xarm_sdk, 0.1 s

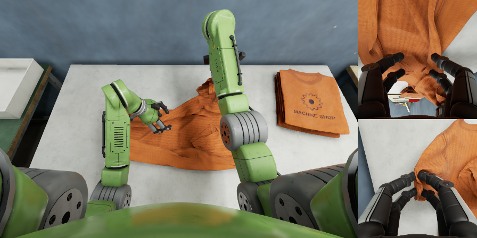R 572 -171 167, 8 -23 -97, -99 7 -9, 0, tips 18 -8 148, 18 7 148, -18 8 148, -18 -6 148. L 402 62 101, 12 -46 -88, 98 18 5, 50, tips 19 33 147, 18 -33 146, -18 -33 147, -18 33 147. Base. Head 0 63. Camera 96 0 718, 45 0 -89, 0 -100 0
right.set_servo_cartesian([571.9, -171.1, 166.9, -174.4, -12.7, -95.2])
right.set_gripper_position(0)
right.move_thumb(18.4, -7.7, 147.9)
right.move_index(18.4, 7.0, 148.4)
right.move_middle(-18.4, 8.1, 147.7)
right.move_ring(-18.4, -6.4, 148.0)
left.set_servo_cartesian([402.2, 61.5, 101.2, 177.0, 28.0, 98.9])
left.set_gripper_position(334)
left.move_thumb(18.7, 32.6, 146.7)
left.move_index(18.4, -32.9, 146.5)
left.move_middle(-18.4, -32.9, 146.9)
left.move_ring(-18.4, 33.0, 146.9)
base.move(0.0, 0.0, 0.0)
head.move(0.0, 63.1)

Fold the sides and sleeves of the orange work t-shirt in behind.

right.set_servo_cartesian([575.0, -175.6, 173.8, -174.2, -14.1, -93.3])
right.move_thumb(18.3, 28.6, 123.3)
right.move_index(18.4, -41.7, 108.6)
right.move_middle(-18.4, -38.1, 110.4)
right.move_ring(-18.4, 40.0, 109.6)
left.set_servo_cartesian([402.0, 61.6, 101.2, 177.0, 28.0, 98.9])
left.set_gripper_position(335)
left.move_thumb(18.7, 32.8, 146.7)
left.move_index(18.4, -32.6, 146.5)
left.move_middle(-18.4, -33.3, 147.0)
left.move_ring(-18.4, 33.2, 146.9)
